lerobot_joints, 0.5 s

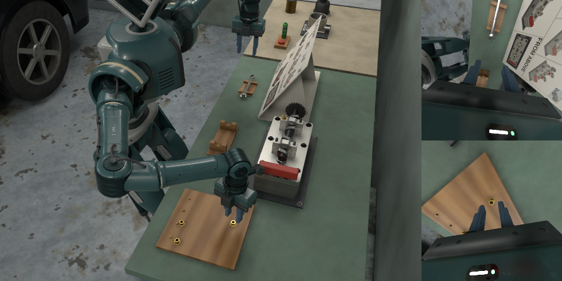R joints 82 67 -88 102 -94 85 -35, 445 -349 895, 0 0 -100, 94 -34 0, 28. L joints 141 65 -116 128 -61 95 -30, 314 254 1082, -1 0 -100, 100 0 -1, 47. Torso joints 374. Base. Camera 616 -1061 1823, -24 71 -66, 95 32 0
{"right_j1.pos": 81.8, "right_j2.pos": 66.6, "right_j3.pos": -88.1, "right_j4.pos": 101.9, "right_j5.pos": -94.3, "right_j6.pos": 85.1, "right_j7.pos": -34.8, "right_grip.pos": 26, "left_j1.pos": 140.6, "left_j2.pos": 65.3, "left_j3.pos": -115.7, "left_j4.pos": 128.5, "left_j5.pos": -61.1, "left_j6.pos": 94.5, "left_j7.pos": -30.1, "left_grip.pos": 42, "t1.pos": 374.4, "forward.pos": 0.0, "left.pos": 0.0, "turn_left.pos": 0.0}

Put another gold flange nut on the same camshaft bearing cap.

{"right_j1.pos": 80.7, "right_j2.pos": 66.1, "right_j3.pos": -91.1, "right_j4.pos": 100.7, "right_j5.pos": -94.9, "right_j6.pos": 81.1, "right_j7.pos": -36.2, "right_grip.pos": 23, "left_j1.pos": 140.6, "left_j2.pos": 65.3, "left_j3.pos": -115.7, "left_j4.pos": 128.5, "left_j5.pos": -61.1, "left_j6.pos": 94.5, "left_j7.pos": -30.1, "left_grip.pos": 42, "t1.pos": 374.5, "forward.pos": -0.2, "left.pos": -0.1, "turn_left.pos": 0.0}
